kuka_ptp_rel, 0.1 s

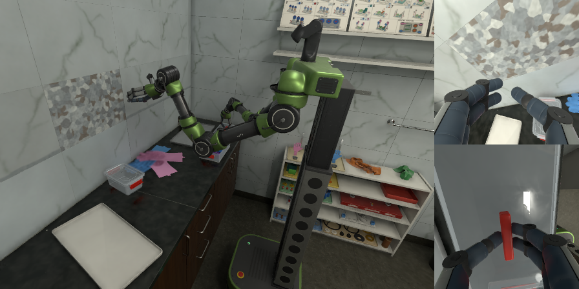R joints 46 36 64 25 -75 132, 547 -654 80, -9 -1 -100, -100 -1 9, 7, tips 0 -12 144, 12 12 147, -12 12 147. L joints 1 52 102 19 -109 64, 781 230 529, 87 29 -40, 0 -81 -58, 12, tips 0 15 145, 12 -14 147, -12 -14 146. Torso joints 687. Base. Camera 75 1114 866, 26 -85 -46, -95 -32 6

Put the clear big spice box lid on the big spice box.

R: PTP_REL {A1 -1.85, A2 -2.69, A3 5.80, A4 -0.98, A5 -2.16, A6 2.88}
R: GRIP(0.0)
